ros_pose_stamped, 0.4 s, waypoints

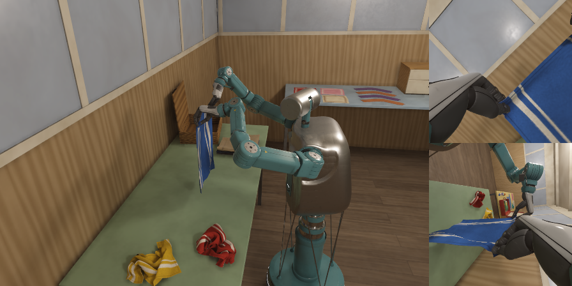R 598 -166 462, 55 14 -82, -19 98 4, 0, tips 10 46 123, 20 38 120, 5 57 128. L 611 74 462, 58 -3 -82, -82 4 -58, 0, tips 17 -38 125, 22 -51 126, 5 -43 123. Base. Camera 270 1487 1040, 16 -89 -43, -99 -17 -3
right_pose: {position: {x: 0.5977, y: -0.1664, z: 0.4621}, orientation: {x: -0.083, y: 0.951, z: 0.047, w: 0.294}}
right_gripper: {position: 0.0000}
right_thumb: {thumb_x: 0.0100, thumb_y: 0.0461, thumb_z: 0.1228}
right_index: {index_x: 0.0198, index_y: 0.0380, index_z: 0.1203}
right_middle: {middle_x: 0.0048, middle_y: 0.0569, middle_z: 0.1283}
left_pose: {position: {x: 0.6113, y: 0.0736, z: 0.4619}, orientation: {x: -0.656, y: 0.692, z: -0.220, w: 0.208}}
left_gripper: {position: 0.0000}
left_thumb: {thumb_x: 0.0168, thumb_y: -0.0383, thumb_z: 0.1251}
left_index: {index_x: 0.0219, index_y: -0.0511, index_z: 0.1259}
left_middle: {middle_x: 0.0047, middle_y: -0.0431, middle_z: 0.1233}
base: {forward: 0.0000, left: 0.0000, turn_left: 0.000}

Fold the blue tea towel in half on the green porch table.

right_pose: {position: {x: 0.5976, y: -0.1667, z: 0.4621}, orientation: {x: -0.083, y: 0.951, z: 0.047, w: 0.294}}
right_thumb: {thumb_x: 0.0206, thumb_y: 0.0802, thumb_z: 0.1024}
right_index: {index_x: 0.0183, index_y: 0.0256, index_z: 0.1127}
right_middle: {middle_x: 0.0049, middle_y: 0.0356, middle_z: 0.1169}
left_pose: {position: {x: 0.6112, y: 0.0741, z: 0.4619}, orientation: {x: -0.656, y: 0.692, z: -0.220, w: 0.208}}
left_thumb: {thumb_x: 0.0199, thumb_y: -0.0778, thumb_z: 0.1032}
left_index: {index_x: 0.0173, index_y: -0.0218, index_z: 0.1103}
left_middle: {middle_x: 0.0052, middle_y: -0.0342, middle_z: 0.1169}
base: {forward: 0.0000, left: 0.0002, turn_left: 0.000}
